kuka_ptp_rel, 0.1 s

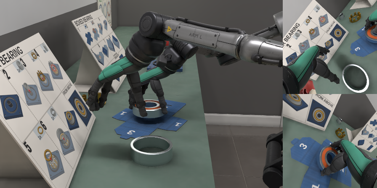R joints 70 -1 -72 87 23 -101 79, 498 126 43, -1 0 -100, 99 -13 -1, 93, tips 14 -8 124, 21 100 126, 4 101 126, -12 99 122, -27 96 107. L joints 34 91 -22 119 78 -60 25, 482 358 127, -1 0 -100, -99 12 1, 96, tips 15 12 123, 21 -106 124, 4 -106 125, -13 -107 122, -28 -104 102. Torso joints 230. Base. Camera 161 1061 426, 34 -88 -32, -93 -36 -1

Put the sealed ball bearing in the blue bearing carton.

R: PTP_REL {A1 0.20, A2 0.00, A3 -0.17, A4 -0.03, A5 0.22, A6 0.04, A7 0.15}
R: GRIP(77.9)
L: PTP_REL {A1 -0.01, A2 0.12, A3 -0.02, A4 -0.01, A5 0.11, A6 0.11, A7 -0.04}
